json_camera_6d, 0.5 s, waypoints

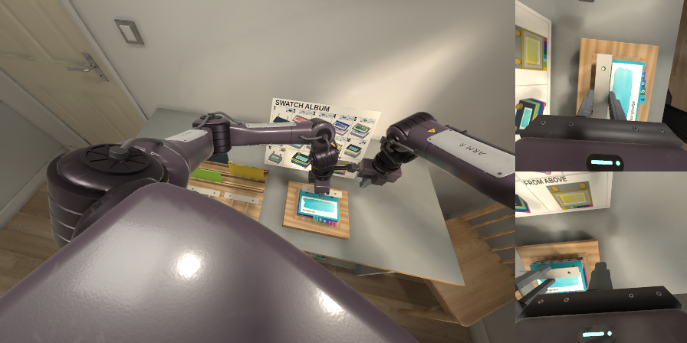R 383 46 673, 1 52 85, 98 17 -12, 0. L 245 71 710, 26 55 79, -20 83 -51, 26. Base. Head 39 58. Camera 752, 0 -52 -85
{"right": {"position": [0.383, 0.046, 0.673], "rotation": [0.207, -0.836, 0.508, 0.978, 0.173, -0.115], "gripper": 0.000}, "left": {"position": [0.245, 0.071, 0.710], "rotation": [0.946, 0.028, -0.323, -0.200, 0.834, -0.515], "gripper": 0.026}, "base": [0.000, 0.000, 0.000], "head": [0.674, 1.014]}

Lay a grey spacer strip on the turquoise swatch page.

{"right": {"position": [0.383, 0.046, 0.674], "rotation": [0.207, -0.836, 0.509, 0.978, 0.173, -0.115], "gripper": 0.000}, "left": {"position": [0.245, 0.073, 0.716], "rotation": [0.943, 0.041, -0.331, -0.215, 0.833, -0.510], "gripper": 0.000}, "base": [0.000, 0.000, 0.000], "head": [0.668, 1.011]}
